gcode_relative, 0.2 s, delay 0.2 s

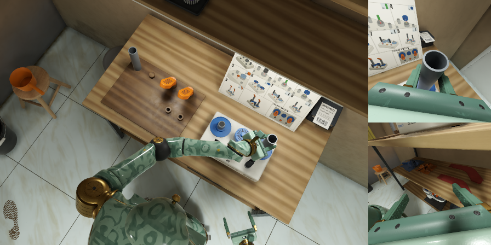R 287 -258 702, 68 63 -37, 70 -71 5, 110. L 598 -197 1000, 67 -53 -52, -63 -78 0, 40. Base. Camera 144 -47 2266, 26 15 -95, 51 -86 0

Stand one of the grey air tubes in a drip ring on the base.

T2 G91 G1 X0.1 Y0.8 Z-4.7 A0.0 B0.0 C0.0 S0.0
